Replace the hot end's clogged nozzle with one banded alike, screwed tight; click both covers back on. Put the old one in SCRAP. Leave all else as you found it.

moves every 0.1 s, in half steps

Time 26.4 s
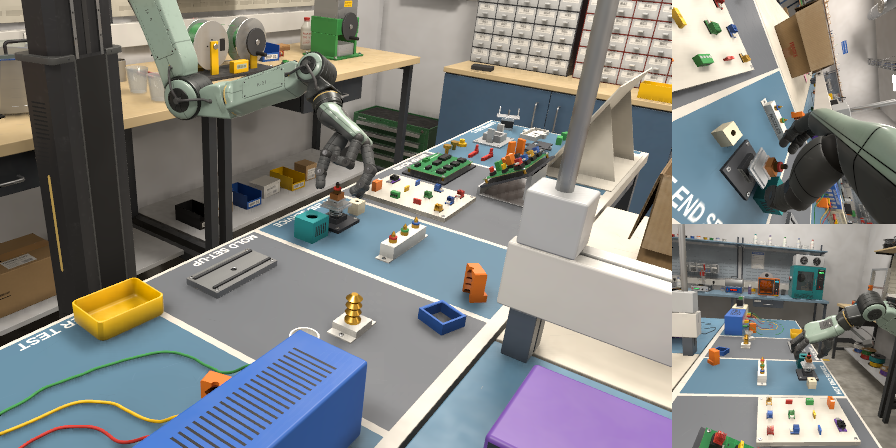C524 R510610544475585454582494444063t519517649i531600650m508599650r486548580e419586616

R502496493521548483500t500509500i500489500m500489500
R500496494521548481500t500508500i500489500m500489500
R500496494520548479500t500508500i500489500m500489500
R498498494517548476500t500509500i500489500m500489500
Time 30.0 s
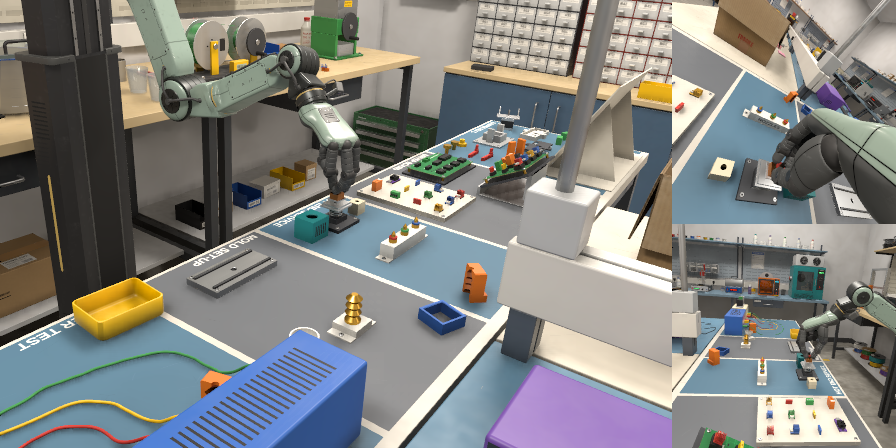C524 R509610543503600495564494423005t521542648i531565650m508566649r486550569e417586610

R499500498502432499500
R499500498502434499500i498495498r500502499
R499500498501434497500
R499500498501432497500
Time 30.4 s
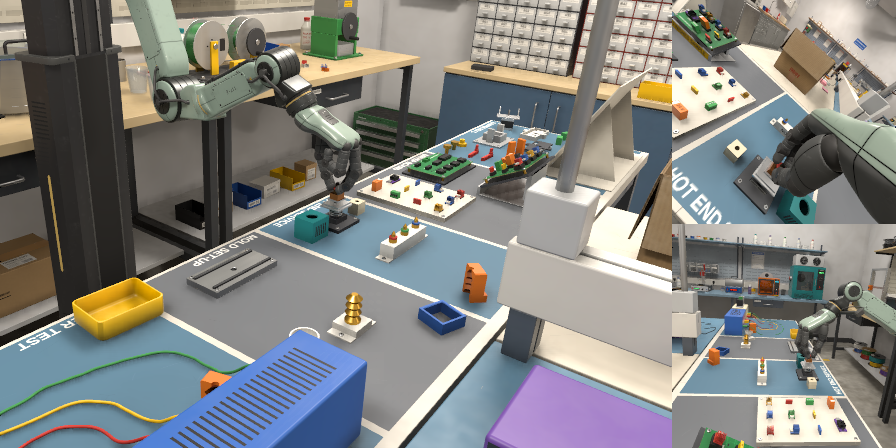C524 R509610544506600497593494464005t520542648i530565650m508566649r486552568e415585605

R499500498502432499500
R501500497503430501500
R501500497500426500500
R501500497500424500500
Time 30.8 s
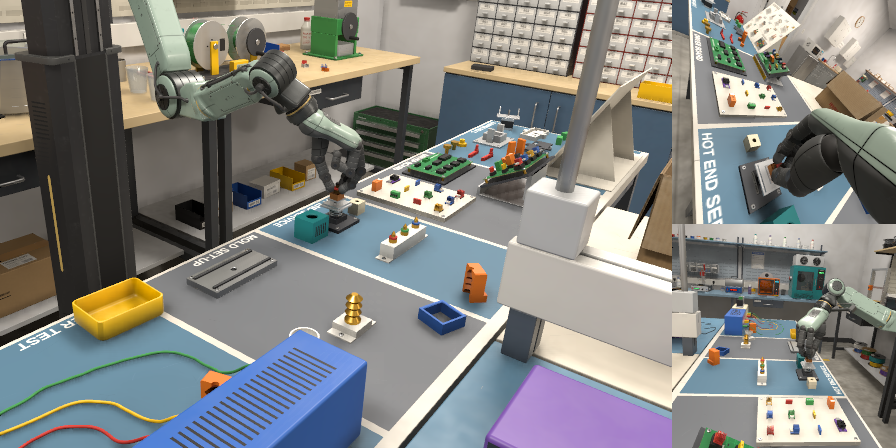C524 R509610543506600500598494519005t521541648i530565650m508566649r486552568e419580594

R501500497503422501500
R501500497503420501500
R501500497503424501500
R501500497501432502500t498512496i499495498
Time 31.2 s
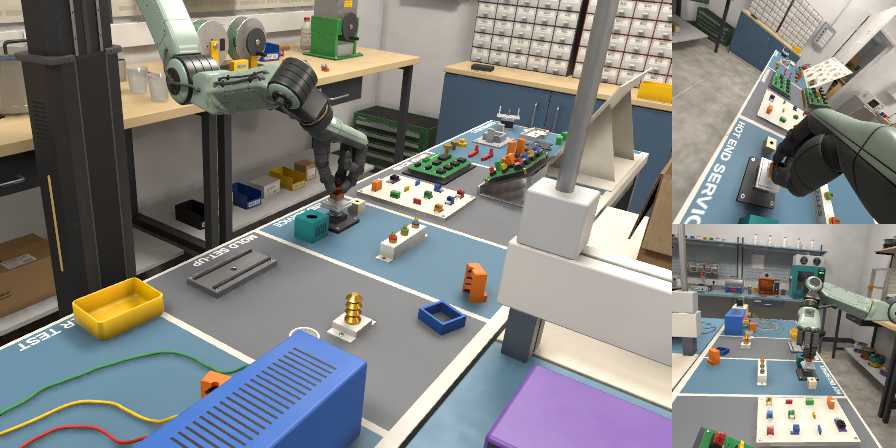C524 R509610543505600504572494569005t521542648i530566650m508566649r486552568e429568580

R502500499501436502500
R502500499501446502500t499506498i499497499m500497499
R502500499501468502500t500501500i500499500m500499500
R502500499501486502500t500499500i500501500m500501500
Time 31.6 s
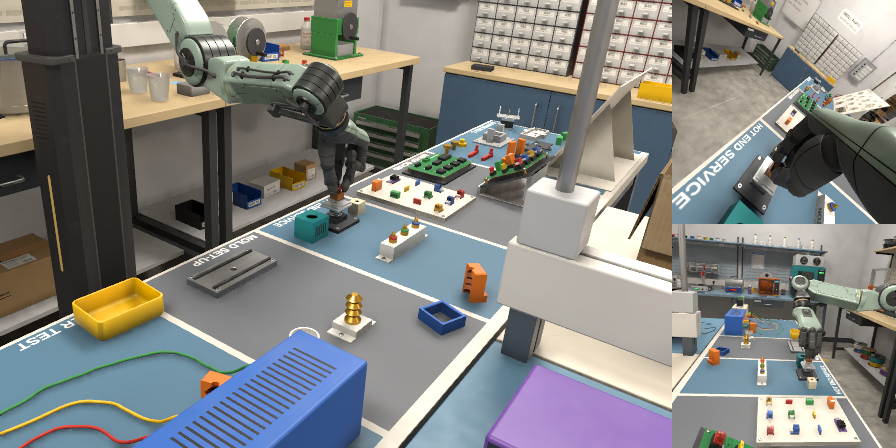C524 R509610543503600506546494589006t521541648i531567650m508566649r486552568e438557573

hold
R500500500t499499500i499501500m500501500
Rt499499500m500502500
Rt499495500i500504500m500505500
Rt499493500i500509499m500510500r500498505
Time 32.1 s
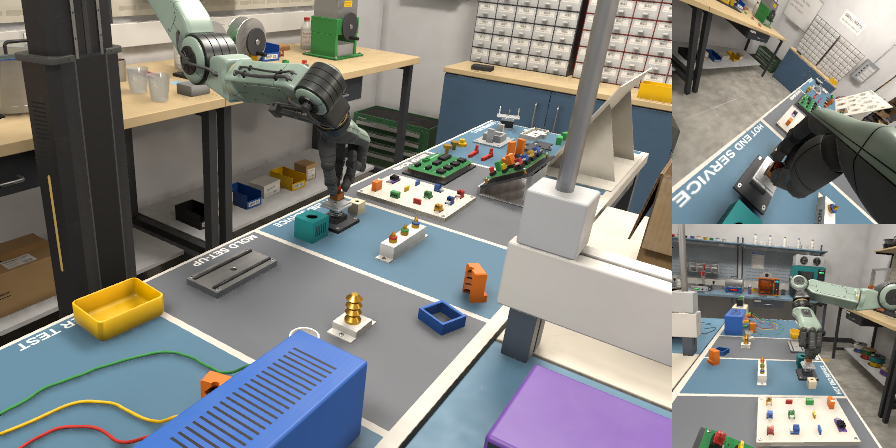C524 R509610543503600506545494589011t521538649i530569650m508569649r486552568e439556572

Rt499495500i500510499m500508500r500497508
Rt499499500i500505500m501504500r500497508
R500500500500512500500t500502500r500499506
R500500500500536500500t500502500r500499504
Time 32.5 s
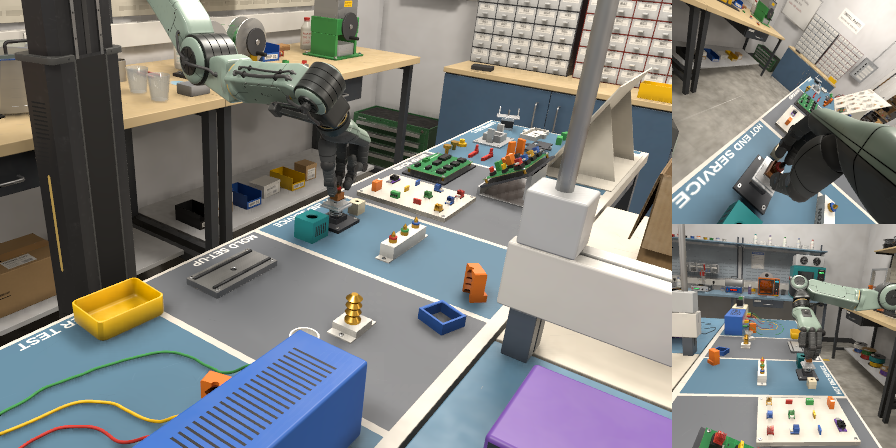C524 R509610543503600506548494587023t520534649i530577650m508576649r487549576e438557573

R498500501500554500500r500500503
R497500503499560498500m500500501
R499500503499566498500r500500501
R499502503500572500500
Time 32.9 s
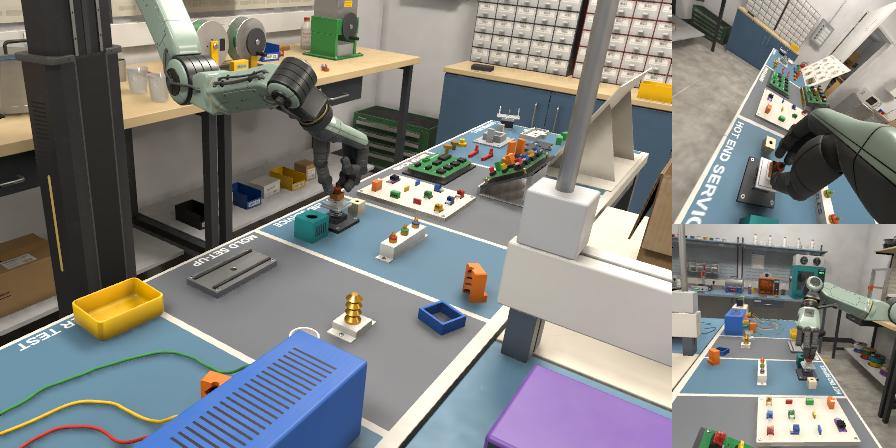C524 R509610543505600504582494557022t520536649i530577650m508576650r487549579e428570582

R501502502500576500500
R501500502500578500500
R499500503500578500500
R499500503498574501500
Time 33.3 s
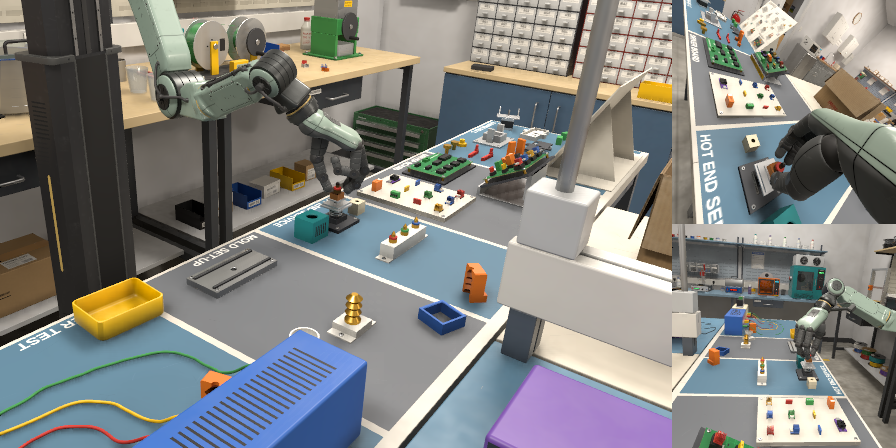C524 R509610543506600501600494502022t520536649i530577650m508576650r487548579e418581595

R501502502498570501500
R503502501498568501500
R503502501498568501500
R501500502498566501500
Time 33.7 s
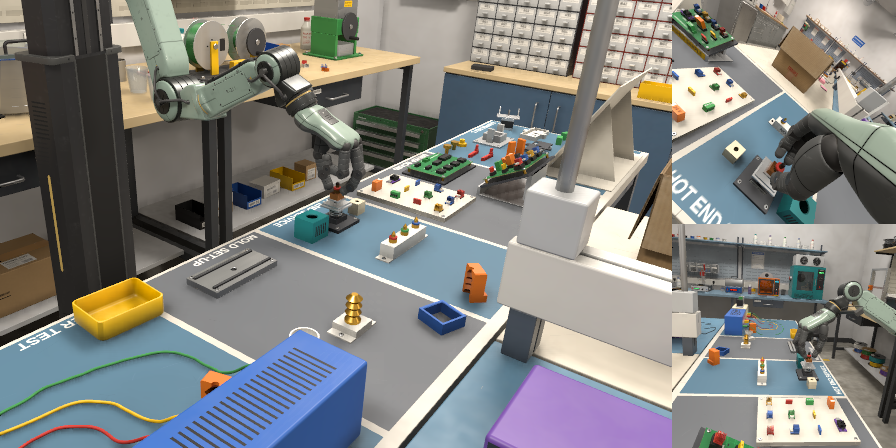C524 R509610543505600498587494451022t520536649i530577650m508576650r487548579e415586605

R501502502498566501500
R503502501498568501500t500502500i500498500m500496500
R503502501499570503500t500505500i500496500m500494500
R503502501499570503500i500496500m500494500
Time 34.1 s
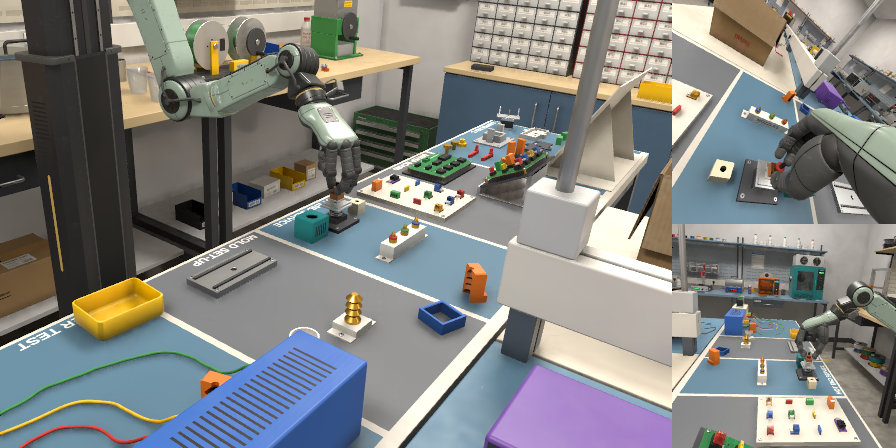C524 R509610543504600495551494414017t520537649i530575650m508573650r487548579e418586610

R503502501499570503500t499504500i500496500m500494499
R501502502501574502500t499501500i500496500m500494499
R502500499501576502500t500499500i500495500m500494500
R504500499499578503500i500495500m499500500
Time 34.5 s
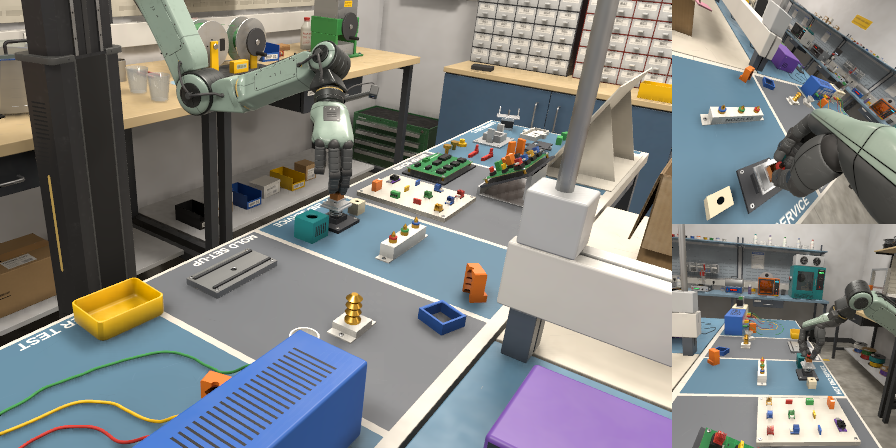C524 R509610543501600494497494400010t519539649i530570650m509567650r487548579e429581610

R504500500501582504500i500495500
R503500503501576504500i500495500m500502499
Rt500502500i500498500m500499500
R501498502501500502500t501507499i500498499m500496499r500500499
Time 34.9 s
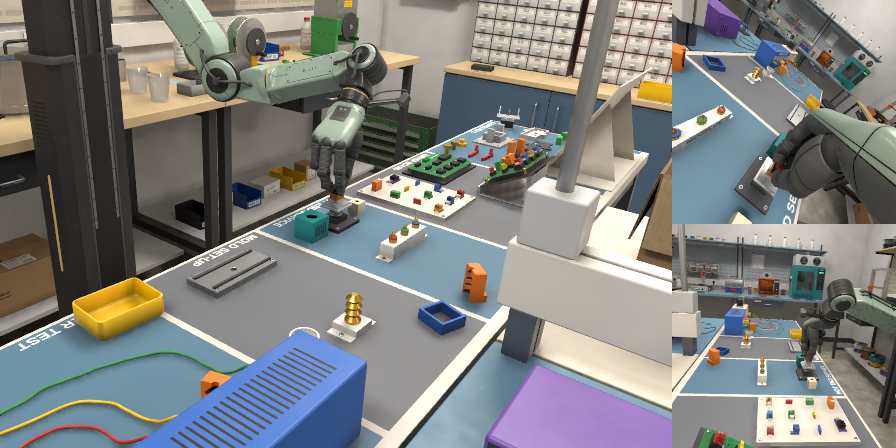C524 R509610543497600494451494413009t519539649i531566650m508569650r487548579e443571607

R498498501501460502500t501512497i499496498m500493498r500500497
R496500501501430502500t501514495i498494497m500492496r500500496
R496500501500420500500t500511496i499495498
R498500501500420500500t499512496i499494498r500500497
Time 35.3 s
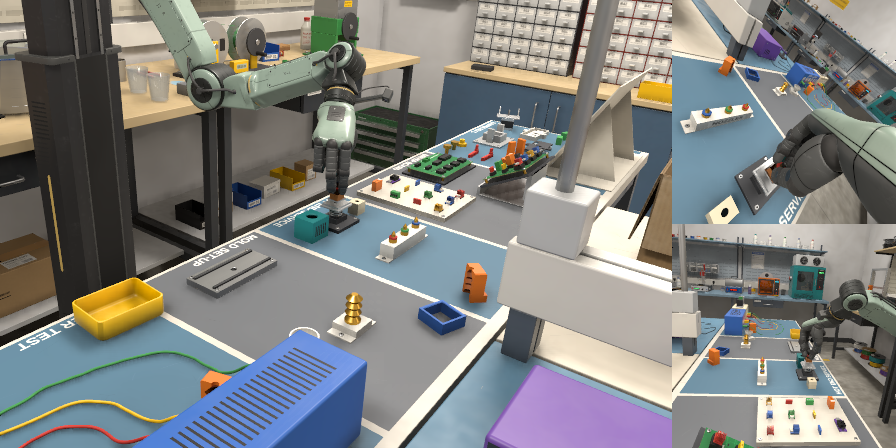C524 R509610543499600494492494400005t521542648i531566650m508567650r487548576e432579610

R497498499499420498500i499493497r500500497
R498498501499422498500r500500497
R498498501499426498500i498495498r500501497
R499498498500430500500r500501497
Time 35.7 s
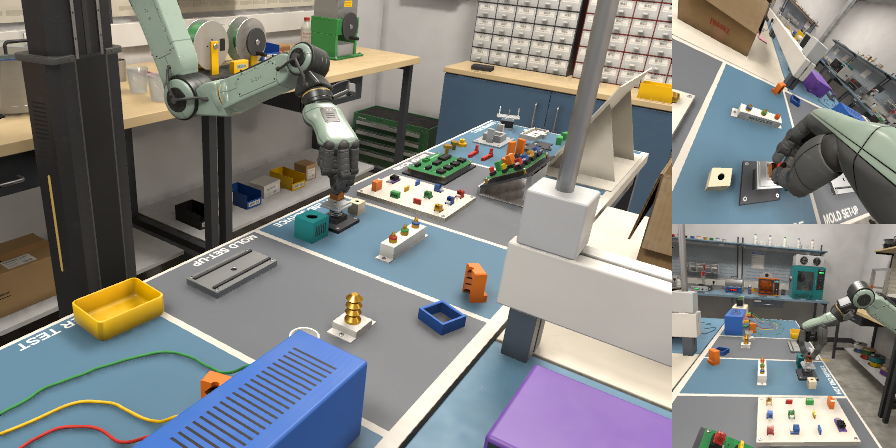C524 R509610544502600495548494413005t521542648i531565649m508567650r487549572e419585610

R499498498500432500500
R499498498501432497500i499494498r500501497
R499498498501432497500
R499498498502432499500
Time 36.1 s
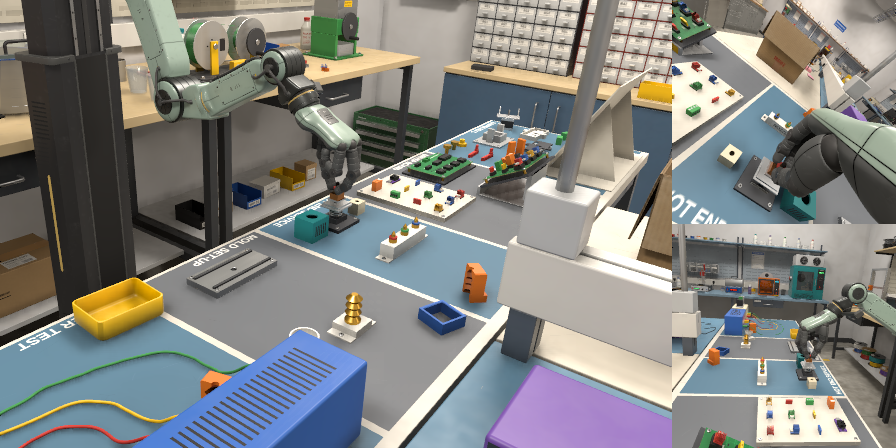C524 R509610544505600496585494448005t521542648i531565650m508567650r487550569e415586606

R499498498502432499500r500502499
R499498498502430499500
R499498498500428500500
R501498497500426500500
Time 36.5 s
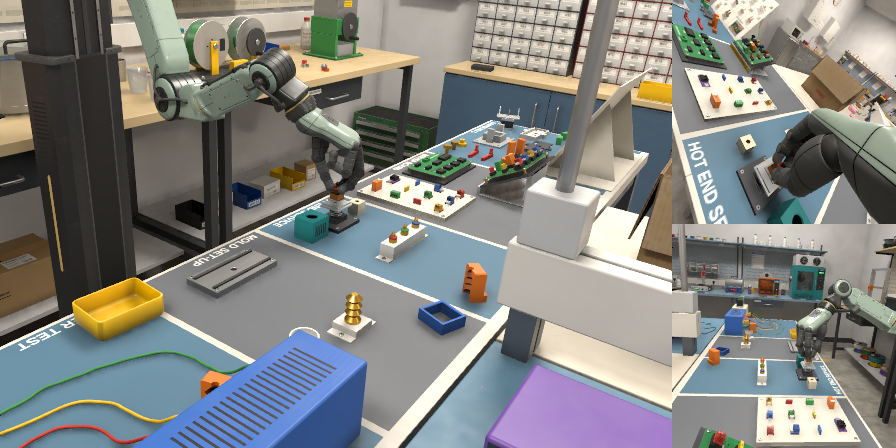C524 R509610543506600499600494499005t521542648i531565650m508567649r487552568e418582597

R501498497502424499500
R501498497502422499500
R501498497503420501500t498512496m499494498
R501498497503426501500
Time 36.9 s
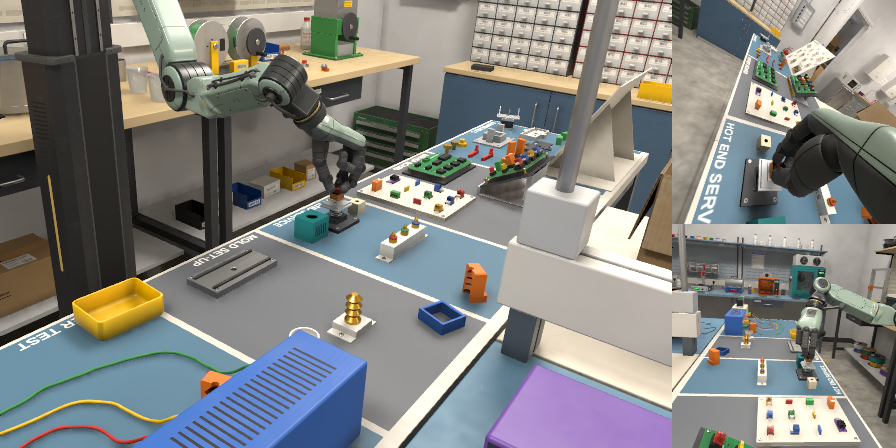C524 R509610543505600503584494554005t521542648i531565650m508567649r487552568e427572583

R501498497500432500500
R502498499500434500500
R502498499501448502500t499506499i499497499m500497499
R502498499501470502500t500499500i500499500m501500500
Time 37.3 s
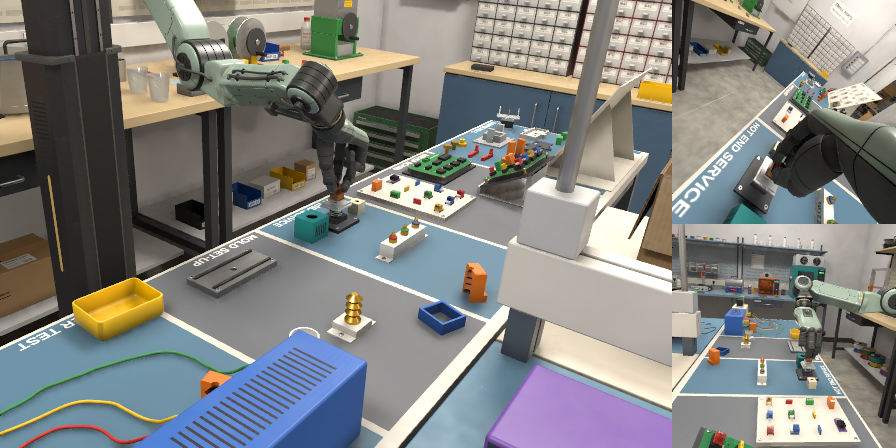C524 R509610543503600505550494586005t521542648i531565650m508566650r487552568e437558574

R502498499501488502500i500501500m500501500
hold
Rt499500500i500501500m500501500
R500500500500500500500t500499500i500501500m500502500
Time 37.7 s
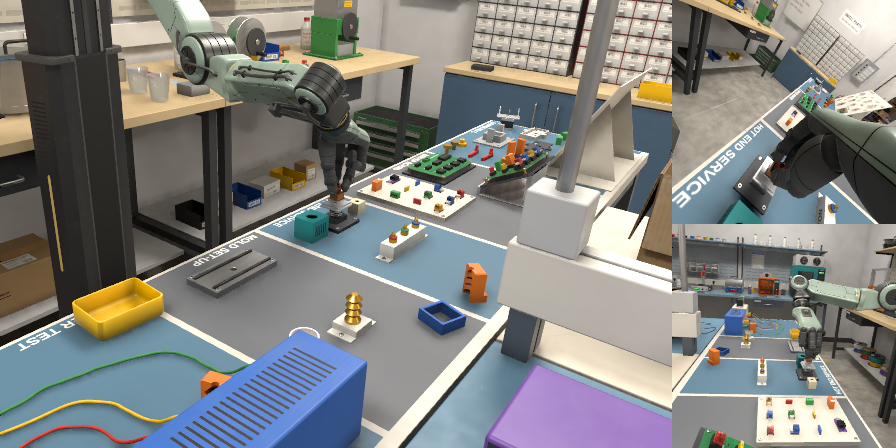C524 R509610543503600506545494589009t521540648i531567650m508568650r487552568e439556572

Rt500495500i500505500m500506500r500500501
Rt499493499i500510499m500510499r500498505
Rt499495500i499509500m500507500r500497508
Rt499499500i499505500m500503500r500497508
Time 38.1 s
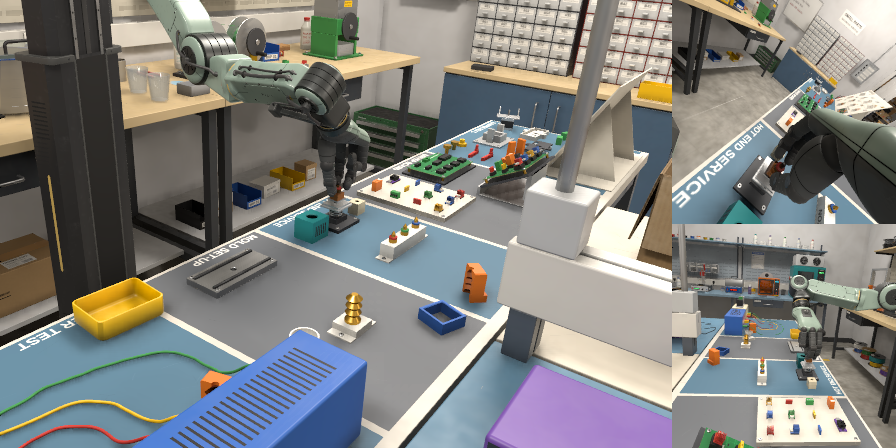C524 R509610543503600506545494589024t520534648i531577650m508577650r487549574e439556572

R500500500500514500500r500499506
R500500500500538500500t499503500i500499500r500499504
R498500501500556500500
R499498503500564500500
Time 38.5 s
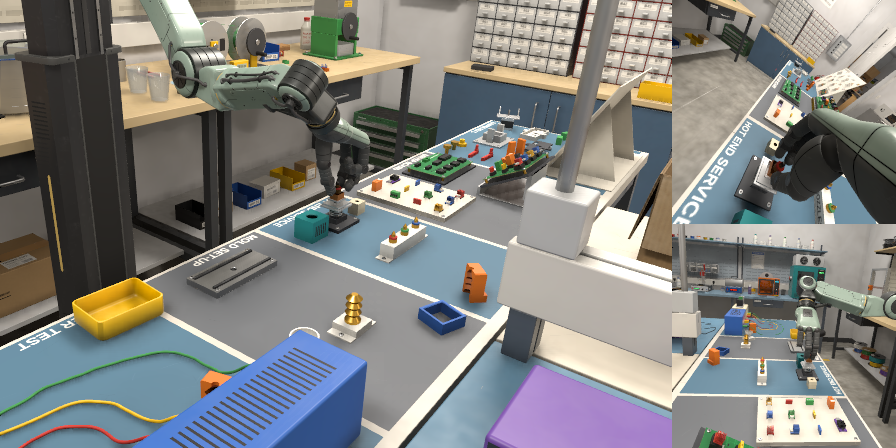C524 R509610543504600505571494570021t519536648i531576650m508576650r487548579e433564577

R499500503500570500500r500500501
R499502503499574498500
R499502503499576498500
R499500503500576500500
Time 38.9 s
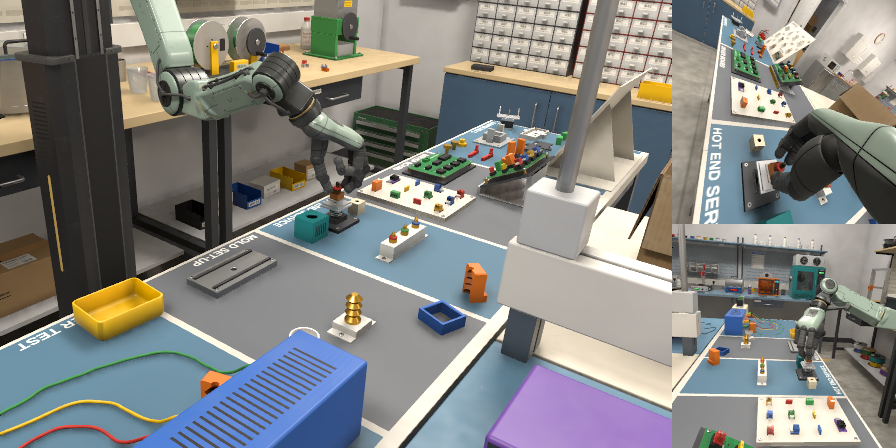C524 R509610543506600502598494521020t519536648i531576650m508576650r487548580e422577589

R501500502498576501500
R501500502498574501500
R501502502500570500500
R501502502498568501500
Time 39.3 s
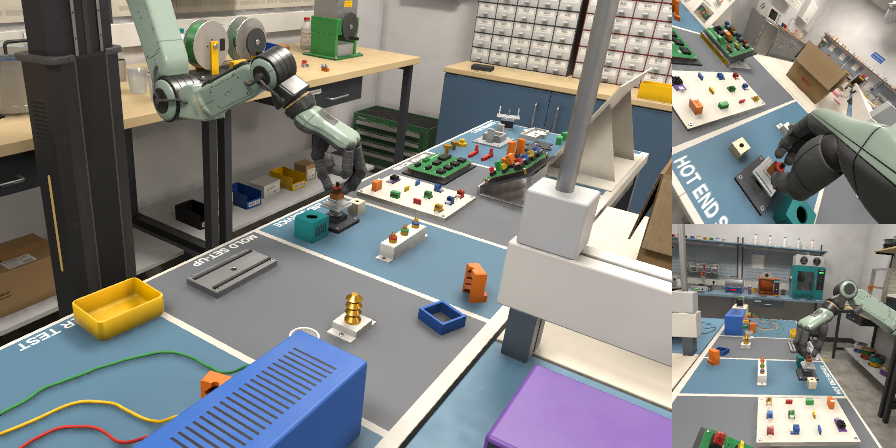C524 R509610543506600499594494466020t519536648i531576650m508576650r487548580e416584601

R501502502498568501500
R503500501498566501500
R503500501498566501500
R503502501499568503500t500502500i500497500m500497500
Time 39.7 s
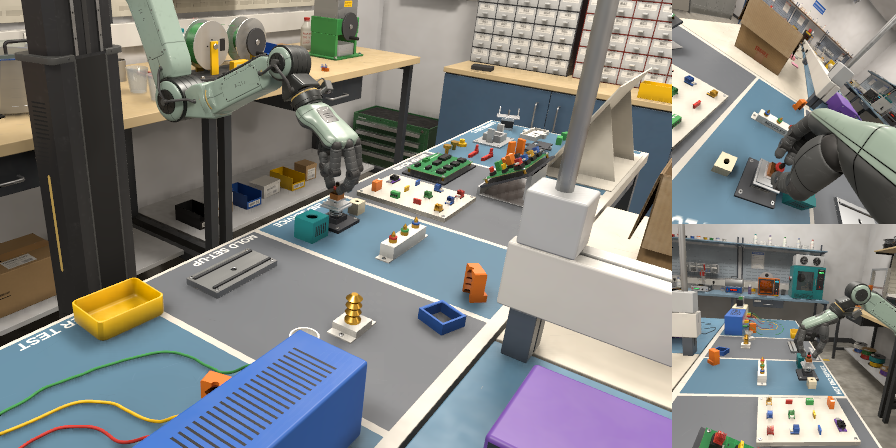C524 R509609543505600496565494424020t519536648i531576650m508576650r487548580e416586609

R501504502499570503500t500504500i500496500m500495500
R503502501499570503500i500495500
R502500499501572502500t500503500i500495500m500495500
R502500499501574502500t500503500i500495500m500495500
